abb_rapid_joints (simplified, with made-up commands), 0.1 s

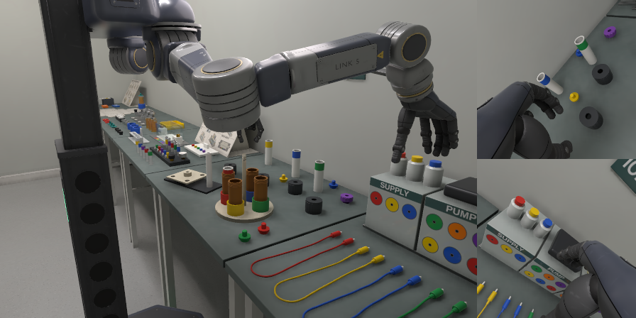R joints 91 80 -73 74 88 -68 -21, 451 -572 1063, 0 0 -100, 100 0 0, 96, tips 15 -12 123, 21 106 124, 4 106 125, -13 107 122, -28 104 102. L joints 29 103 -120 113 46 -49 91, 457 69 964, 0 2 -100, -95 30 0, 41, tips 15 -19 124, 24 -74 125, 6 -75 125, -10 -41 66, -22 -39 59. Torso joints 637. Base. Camera -179 -942 1245, 48 83 -29, 86 -51 -1
T_ROB_R: MoveAbsJ [91.2,79.9,-73.2,74.4,87.9,-68.2,-20.7], v10, fine, tool0;
T_ROB_R: g_MoveTo 96.0;
T_ROB_R: Set_thumb [15.0,-12.0,123.1];
T_ROB_R: Set_index [21.1,105.7,124.2];
T_ROB_R: Set_middle [4.0,106.3,125.3];
T_ROB_R: Set_ring [-12.5,106.7,121.6];
T_ROB_R: Set_little [-28.1,104.4,102.2];
T_ROB_L: MoveAbsJ [29.0,103.2,-120.3,112.9,45.6,-49.1,90.7], v10, fine, tool0;
T_ROB_L: g_MoveTo 40.7;
T_ROB_L: Set_thumb [15.3,-18.8,124.2];
T_ROB_L: Set_index [24.0,-74.4,125.1];
T_ROB_L: Set_middle [6.5,-74.8,125.4];
T_ROB_L: Set_ring [-10.1,-40.5,65.8];
T_ROB_L: Set_little [-21.7,-39.2,59.3];
Set_torso [636.7];
Set_base [0.0,0.0,0.0];

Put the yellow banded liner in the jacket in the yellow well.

T_ROB_L: MoveAbsJ [32.9,104.4,-122.8,105.8,49.5,-39.5,82.6], v400, fine, tool0;
T_ROB_L: g_MoveTo 40.8;
T_ROB_L: Set_thumb [15.0,-19.5,124.3];
T_ROB_L: Set_index [24.0,-73.7,125.1];
T_ROB_L: Set_ring [-10.1,-40.5,66.0];
T_ROB_L: Set_little [-21.2,-39.1,58.6];
